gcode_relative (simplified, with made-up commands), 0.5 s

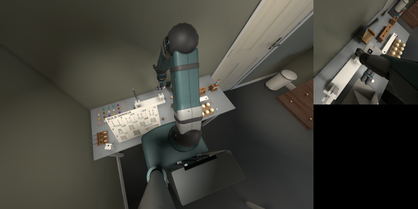R 517 -9 302, 5 60 -80, -2 -80 -60, 0, tips 81 72 74, 20 39 112, 5 40 110. Base. Head -18 62. Camera 1 153 1028, 45 -14 -88, -31 -95 0

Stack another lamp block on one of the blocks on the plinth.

G91 G1 X-0.1 Y-0.1 Z-78.5 A0.0 B0.0 C0.0 S0.5
